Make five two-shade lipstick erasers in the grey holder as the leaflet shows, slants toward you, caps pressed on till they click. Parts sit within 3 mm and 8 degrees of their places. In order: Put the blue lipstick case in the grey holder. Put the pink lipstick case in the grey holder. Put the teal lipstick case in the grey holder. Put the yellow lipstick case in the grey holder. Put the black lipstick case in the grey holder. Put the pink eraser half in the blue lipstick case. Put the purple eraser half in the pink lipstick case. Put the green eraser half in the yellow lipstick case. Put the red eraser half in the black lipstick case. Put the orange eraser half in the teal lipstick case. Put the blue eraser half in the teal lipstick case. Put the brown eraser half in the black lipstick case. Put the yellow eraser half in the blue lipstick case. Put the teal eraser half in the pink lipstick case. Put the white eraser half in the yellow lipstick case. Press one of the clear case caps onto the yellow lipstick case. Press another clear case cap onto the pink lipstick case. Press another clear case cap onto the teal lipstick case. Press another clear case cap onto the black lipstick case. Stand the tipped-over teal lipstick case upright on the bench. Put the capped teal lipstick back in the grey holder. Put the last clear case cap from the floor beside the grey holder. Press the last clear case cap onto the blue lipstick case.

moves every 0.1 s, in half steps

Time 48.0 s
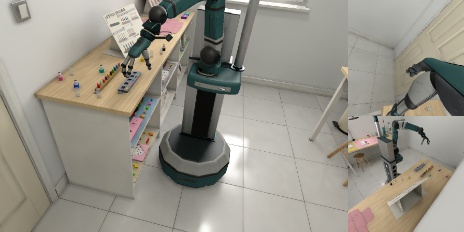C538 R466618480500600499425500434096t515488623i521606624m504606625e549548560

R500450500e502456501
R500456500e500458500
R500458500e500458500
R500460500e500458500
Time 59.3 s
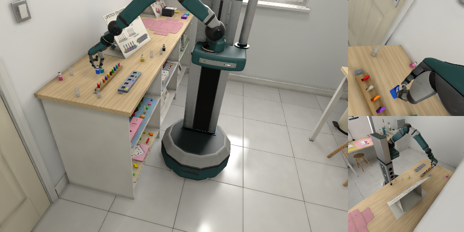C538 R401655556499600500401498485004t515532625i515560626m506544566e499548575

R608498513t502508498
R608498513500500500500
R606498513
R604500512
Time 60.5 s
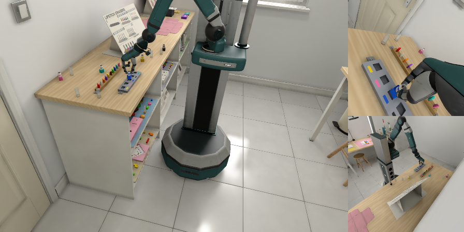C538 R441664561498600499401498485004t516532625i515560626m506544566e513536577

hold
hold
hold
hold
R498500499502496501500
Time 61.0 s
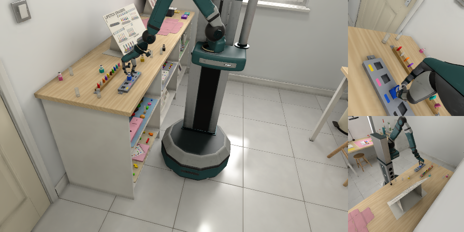C538 R442665561498600499401498485004t516532625i515560626m506544566e513536577

R499502497503494502500
R499506497503494502500
R500508500
R500510500
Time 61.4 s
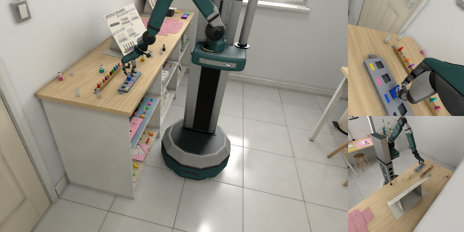C538 R441666561497600501402497481004t516532625i515560626m506544566e512537576

R500510500
R500510500
R500508500
R500506500
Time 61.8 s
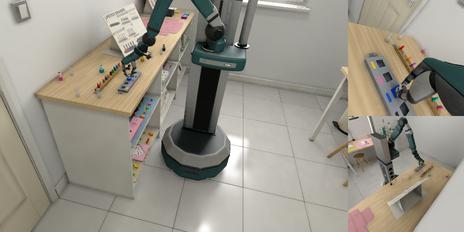C538 R441668561497600501402497481004t516532625i515560626m506544566e510538576

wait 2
Rt500506499i501494499
Rt500502500i500498500
Rt500499500i500501500
R500500500t500497500i499503500
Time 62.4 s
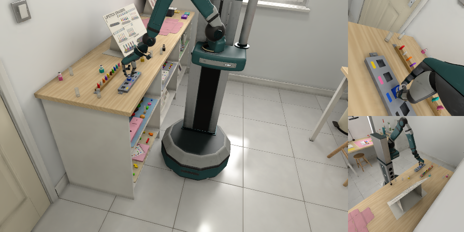C538 R441669561497600501402497481005t515532625i515561627m506544566e510538576

Rt500495499i499505499
Rt500491499i500510499m500500502
Rt500495499i500507499m500501504
Ri500504500
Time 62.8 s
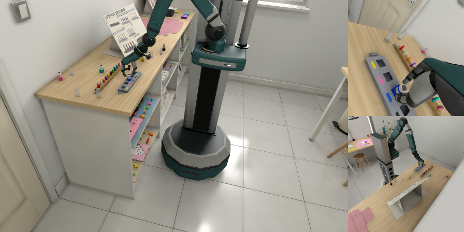C538 R441669561497600501402497481017t515524624i515569626m506544568e510538576

Rm500501504
Rt500501500i500499500m500500502
R500496500m500500502
R500486500m500500502
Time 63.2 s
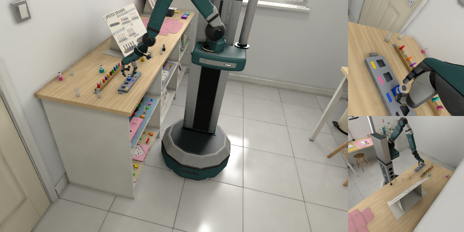C538 R441668561497600501402497481017t515525624i515569626m506544571e510538576

R502476501
R502470501
R500472500m500499501
R498482499
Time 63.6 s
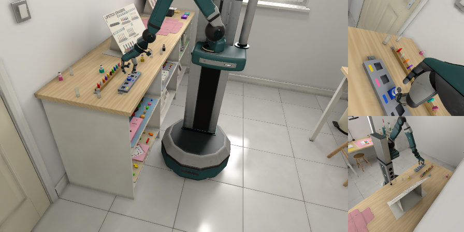C538 R441663561496600501402497481016t515525624i515569626m506544573e514535577

Rm500499501
R500500500
hold
hold
B506500500
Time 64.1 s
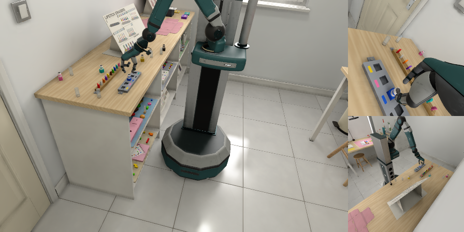C538 R441662561497600501402497481016t515525624i515569626m506543574e515535577

B517500500
B530500500
B541500499
B551500499
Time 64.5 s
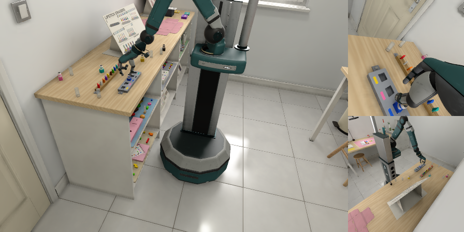C538 R439662550497600501402497481016t515525624i515569626m506543574e512535566

B558500500
B563500500
B566500500
B567500500
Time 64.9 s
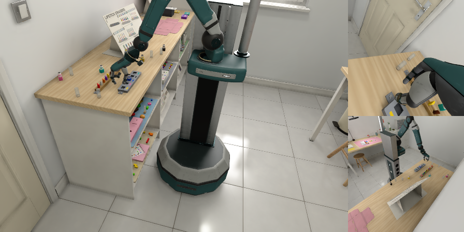C538 R434662528497600501402497481016t515525624i515569626m506543574e506535541

B564500500
B559500500
B552500500
B543500501
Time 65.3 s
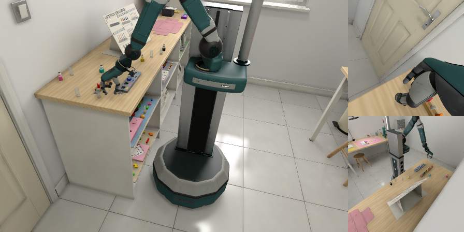C538 R427662500497600501402497481016t515525624i515569626m506543574e500535516

B532500501
B520500500
B508500498
B501500492
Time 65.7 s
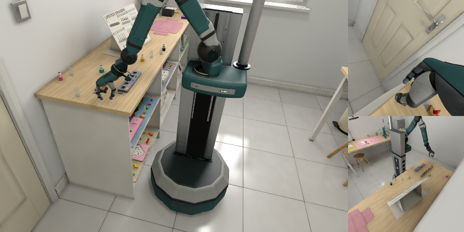C538 R424662490497600501402497481016t515525624i515569626m506543574e498535507

B499500479
R500500500 B500500464
B500500450
R499500502 B500500440
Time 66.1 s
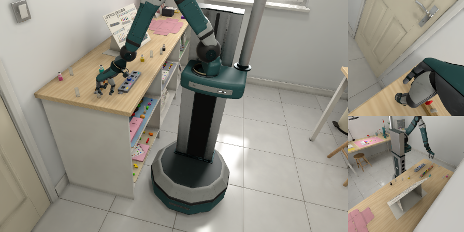C538 R421662503497600501400497491016t515525624i515569626m506543574e496535512

B500500431
B500500427
R500500500 B500500425
B500500427
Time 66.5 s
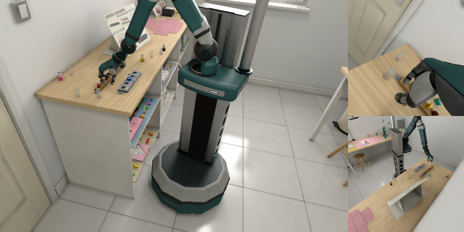C538 R419662530497600502401497512016t515525624i515569626m506543574e494535523

B500500432
B500500440
B500500450
B500500464
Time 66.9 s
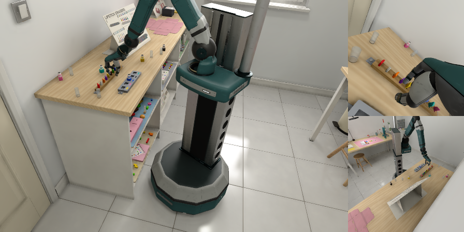C538 R421662554498600502405497530016t515525624i515569626m506543574e494535533

B500500478
R501500498
R499500497
hold
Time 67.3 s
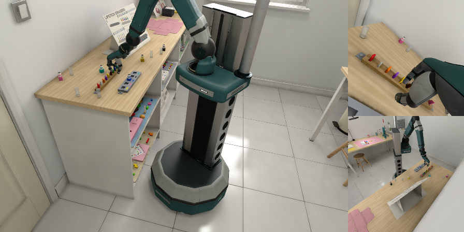C538 R422662558498600503406497533016t515525624i515569626m506543574e494535535

hold
hold
R479500499503494499500
R454500497507486500500
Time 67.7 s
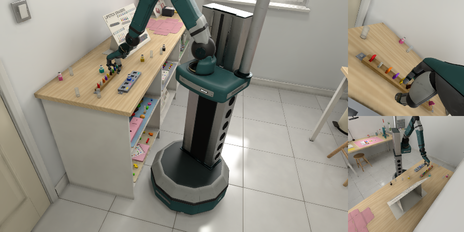C538 R421662558498600503405497532016t515525624i515569626m506543574e493535535

R424500496513478499500
R402498496517470499500
R392498494522468500500
R389498495521468501500
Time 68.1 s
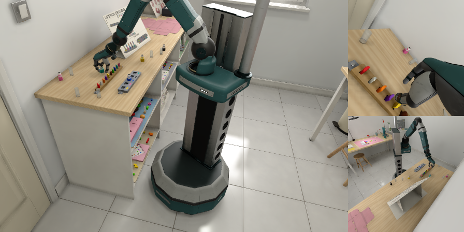C538 R402662558497599514401495512016t515525624i515569626m506543574e484541535

R387498494521470501500
R387500494521470501500
R390500493522470502500
R387500494522470502500
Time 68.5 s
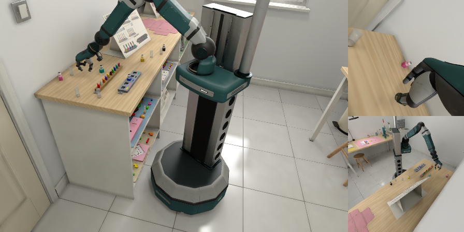C538 R378662557492596528401495489016t515525624i515569626m506543574e473552534

R387500494522472502500
R390500493522472502500
R390498493522472502500
R397502493521474504500
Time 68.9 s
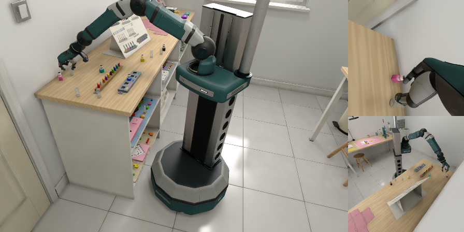C538 R354662557485590541405499468016t515525624i515569626m506543574e463568533

R422512495517482504500
R452522497509490504500
R479516499505496503500
R494506498
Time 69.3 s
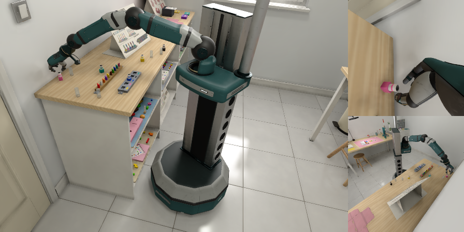C538 R342665557480586546408500460016t515525624i515569626m506543574e457581533

hold
R501500498500500500500
hold
R500502500
R500512500
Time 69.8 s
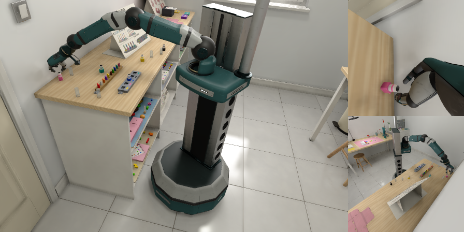C538 R342665556479586546409500460016t515525624i515569626m506543574e457581533

R500522500
R500526500
R500524500
hold
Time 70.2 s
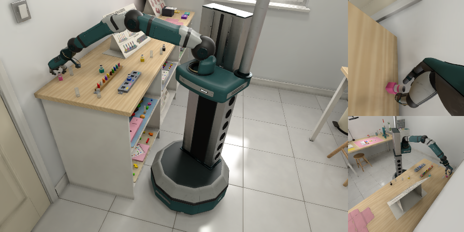C538 R342670556480586546409500460016t515525624i515569626m506543574e457584533

R500504500
hold
Rt500504500i500494500
hold
Ri500494500
